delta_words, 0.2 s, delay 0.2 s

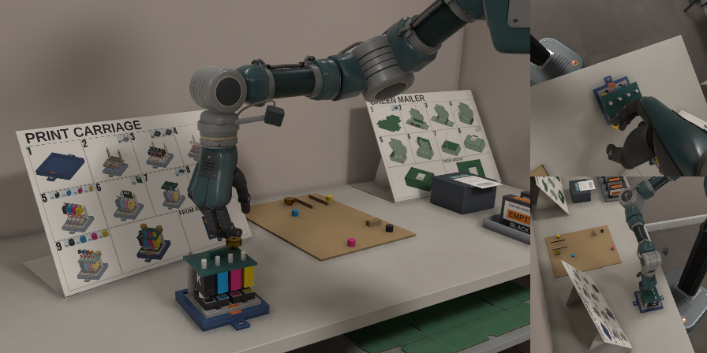R -40 311 875, 31 80 52, -40 61 -69, 31, tips 15 24 124, 23 70 125, 7 70 125, -10 40 66, -21 39 60. Base. Camera 445, 0 26 97, 100 -1 0

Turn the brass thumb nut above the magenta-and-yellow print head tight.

R left 13 down 2 away 2 tipnear 1 ccw 52 open 1t500500500m500500500r500500500l500500500 B500500500
